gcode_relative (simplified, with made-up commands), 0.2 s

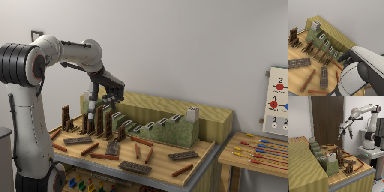R 530 96 1059, 0 0 -100, 100 0 0, 99, tips 21 -16 175, 22 148 176, 9 62 106, -15 56 95, -31 55 88. Base. Camera -714 -717 1597, 85 43 -30, 46 -89 3

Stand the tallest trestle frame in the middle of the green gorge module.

G91 G1 X0.0 Y0.0 Z0.0 A0.0 B0.0 C0.0 S98.7
M100 (index) -0.2 -2.8 0.5
M100 (ring) 1.1 0.2 -1.2
M100 (little) 0.3 0.2 -1.3
